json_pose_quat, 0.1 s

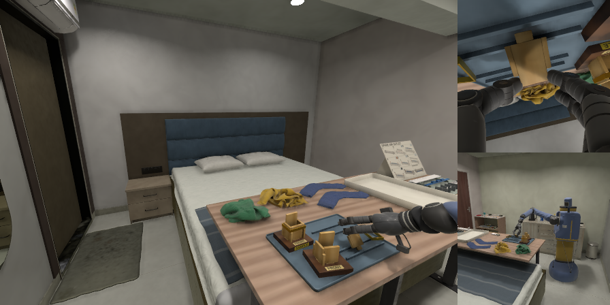R 419 -797 78, 79 -6 -61, 28 92 27, 41, tips 0 -27 175, 15 28 180, -15 44 178. Base. Head -32 13. Camera 130 -57 524, 83 -51 -22, -52 -85 -1
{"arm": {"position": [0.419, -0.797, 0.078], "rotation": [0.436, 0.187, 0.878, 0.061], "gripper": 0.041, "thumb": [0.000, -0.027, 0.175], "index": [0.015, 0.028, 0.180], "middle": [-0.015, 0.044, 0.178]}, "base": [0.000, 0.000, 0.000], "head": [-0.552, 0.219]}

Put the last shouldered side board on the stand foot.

{"arm": {"position": [0.417, -0.797, 0.073], "gripper": 0.026, "thumb": [0.000, -0.016, 0.171], "index": [0.015, 0.011, 0.174], "middle": [-0.015, 0.045, 0.178]}}
